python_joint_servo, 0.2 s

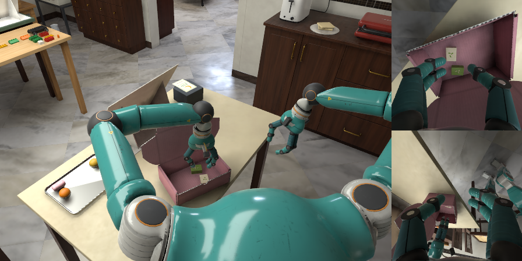R joints 115 81 -94 105 -61 61 14, 502 -203 162, 1 38 -93, -90 -40 -18, 44, tips 0 -31 145, 12 30 147, -12 30 147. L joints 109 51 -81 104 -87 82 169, 477 76 112, 0 0 -100, -5 100 0, 40, tips 0 29 145, 12 -28 146, -12 -28 146. Torso joints 415. Base. Camera -262 170 897, 76 -8 -64, -10 -100 1
right.servo_j([2.011, 1.417, -1.648, 1.826, -1.063, 1.069, 0.237])
right.gripper.move(0.044)
right.move_thumb(0.000, -0.031, 0.145)
right.move_index(0.012, 0.030, 0.147)
right.move_middle(-0.012, 0.030, 0.147)
left.servo_j([1.902, 0.889, -1.418, 1.807, -1.517, 1.437, 2.952])
left.gripper.move(0.040)
left.move_thumb(0.000, 0.029, 0.145)
left.move_index(0.012, -0.028, 0.146)
left.move_middle(-0.012, -0.028, 0.146)
torso.move(0.415)
base.move(0.000, 0.000, 0.000)

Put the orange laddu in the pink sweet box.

right.servo_j([2.012, 1.417, -1.649, 1.827, -1.064, 1.069, 0.238])
right.move_thumb(0.000, -0.030, 0.145)
right.move_index(0.012, 0.031, 0.147)
left.servo_j([1.879, 1.040, -1.399, 1.905, -1.495, 1.448, 2.911])
left.gripper.move(0.050)
left.move_thumb(0.000, 0.036, 0.145)
left.move_index(0.012, -0.036, 0.146)
left.move_middle(-0.012, -0.035, 0.146)
